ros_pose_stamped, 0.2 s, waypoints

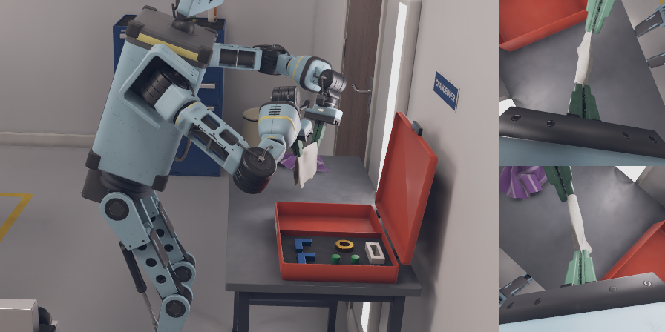R 435 -61 176, 25 31 -92, 81 -59 2, 2. L 499 32 175, -23 -34 -91, -80 60 -2, 2. Base. Camera 230 -2024 887, 3 93 -36, 100 -1 4
right_pose: {position: {x: 0.4347, y: -0.0612, z: 0.1760}, orientation: {x: -0.872, y: -0.445, z: -0.187, w: 0.085}}
right_gripper: {position: 0.0023}
left_pose: {position: {x: 0.4993, y: 0.0323, z: 0.1745}, orientation: {x: 0.437, y: -0.875, z: 0.102, w: 0.183}}
left_gripper: {position: 0.0022}
base: {forward: 0.0000, left: 0.0000, turn_left: 0.000}

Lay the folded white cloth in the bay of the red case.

right_pose: {position: {x: 0.4551, y: -0.1057, z: 0.1900}, orientation: {x: -0.843, y: -0.496, z: -0.191, w: 0.077}}
right_gripper: {position: 0.0000}
left_pose: {position: {x: 0.5091, y: -0.0046, z: 0.1888}, orientation: {x: 0.483, y: -0.850, z: 0.130, w: 0.167}}
base: {forward: -0.0003, left: 0.0003, turn_left: 0.001}
